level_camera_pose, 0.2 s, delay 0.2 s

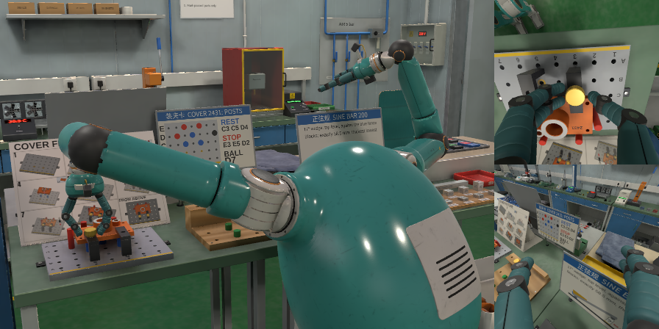R 264 144 1713, -77 42 49, 49 -11 86, 126, tips 0 -75 146, 12 74 147, -12 74 147. L -398 457 1277, 2 100 0, -95 2 -32, 34, tips 0 26 145, 12 -25 147, -12 -25 147. Base. Camera 547, 0 23 97, 100 1 0
R566536678423542549549489586126t500500500i500500500m500500500 L401614569502600500405502468034t500500500i500500500m500500500 B500500500

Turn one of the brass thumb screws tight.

L401614569500600502473502404033t500499500m500499500
